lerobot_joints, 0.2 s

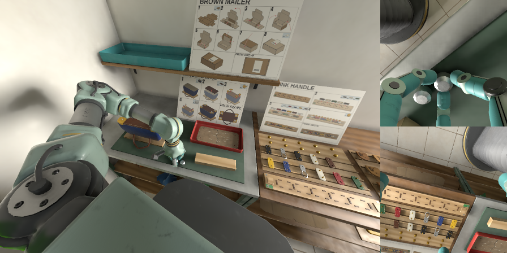R joints 111 72 -79 126 -121 142 93, 329 -350 1117, 0 0 -100, 0 100 0, 142, tips 0 -82 147, 71 41 146, -71 41 146. L joints 84 59 -113 133 92 -85 18, 332 266 824, 0 0 -100, -9 100 0, 21, tips 0 18 147, 16 -9 147, -16 -9 147. Torso joints 370. Base. Camera 93 40 1405, 59 35 -72, 50 -86 0
{"right_j1.pos": 110.8, "right_j2.pos": 72.4, "right_j3.pos": -79.5, "right_j4.pos": 126.1, "right_j5.pos": -121.2, "right_j6.pos": 141.6, "right_j7.pos": 93.5, "right_grip.pos": 100, "right_thumb_x.pos": 0.0, "right_thumb_y.pos": -82.4, "right_thumb_z.pos": 146.9, "right_index_x.pos": 71.1, "right_index_y.pos": 41.1, "right_index_z.pos": 146.3, "right_middle_x.pos": -71.1, "right_middle_y.pos": 41.4, "right_middle_z.pos": 146.3, "left_j1.pos": 83.9, "left_j2.pos": 59.0, "left_j3.pos": -113.3, "left_j4.pos": 132.8, "left_j5.pos": 92.0, "left_j6.pos": -85.2, "left_j7.pos": 18.0, "left_grip.pos": 15, "left_thumb_x.pos": 0.0, "left_thumb_y.pos": 18.4, "left_thumb_z.pos": 147.2, "left_index_x.pos": 16.3, "left_index_y.pos": -9.3, "left_index_z.pos": 147.2, "left_middle_x.pos": -16.5, "left_middle_y.pos": -9.4, "left_middle_z.pos": 146.9, "t1.pos": 369.6, "forward.pos": 0.0, "left.pos": 0.0, "turn_left.pos": 0.0}

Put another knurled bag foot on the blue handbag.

{"right_j1.pos": 110.8, "right_j2.pos": 72.4, "right_j3.pos": -79.5, "right_j4.pos": 126.1, "right_j5.pos": -121.2, "right_j6.pos": 141.6, "right_j7.pos": 93.5, "right_grip.pos": 100, "right_thumb_x.pos": 0.0, "right_thumb_y.pos": -82.3, "right_thumb_z.pos": 146.9, "right_index_x.pos": 70.8, "right_index_y.pos": 41.1, "right_index_z.pos": 146.2, "right_middle_x.pos": -71.0, "right_middle_y.pos": 41.4, "right_middle_z.pos": 146.3, "left_j1.pos": 84.5, "left_j2.pos": 59.2, "left_j3.pos": -113.3, "left_j4.pos": 133.3, "left_j5.pos": 92.7, "left_j6.pos": -85.5, "left_j7.pos": 18.1, "left_grip.pos": 3, "left_thumb_x.pos": 0.0, "left_thumb_y.pos": 6.4, "left_thumb_z.pos": 142.2, "left_index_x.pos": 4.3, "left_index_y.pos": -2.3, "left_index_z.pos": 140.2, "left_middle_x.pos": -4.5, "left_middle_y.pos": -2.4, "left_middle_z.pos": 139.9, "t1.pos": 369.5, "forward.pos": 0.0, "left.pos": 0.0, "turn_left.pos": 0.0}
